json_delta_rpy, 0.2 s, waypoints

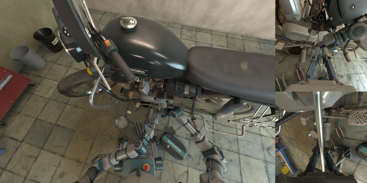R 507 -178 370, 15 49 -86, -26 -82 -51, 0. L 429 -133 486, 76 -54 -37, -37 -82 44, 7. Base. Camera 389 -4 1232, 36 -1 -93, -4 -100 0

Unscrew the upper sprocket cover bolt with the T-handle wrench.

{"right": {"position": {"x": 0.2, "y": 0.8, "z": 0.2}, "rotation": {"roll": -0.1, "pitch": 0.0, "yaw": 0.0}}, "left": {"position": {"x": -0.4, "y": 0.5, "z": -0.6}, "rotation": {"roll": -0.4, "pitch": 0.6, "yaw": 0.0}, "grip": 0.00}}
